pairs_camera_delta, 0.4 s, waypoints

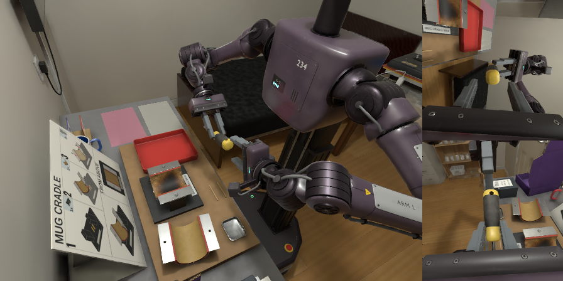R 18 -22 748, 31 93 -22, -91 22 -35, 26. L 67 26 656, -41 -34 85, -10 -90 -42, 55. Base. Camera 735, 8 -74 -67

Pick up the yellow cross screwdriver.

R: position x=+0 y=+0 z=+0 grip=-26 | L: position x=-2 y=-2 z=+4 rotation rx=-0.1 ry=+0.0 rz=-0.1 | base forward=+0 left=+0 turn_left=+0.0
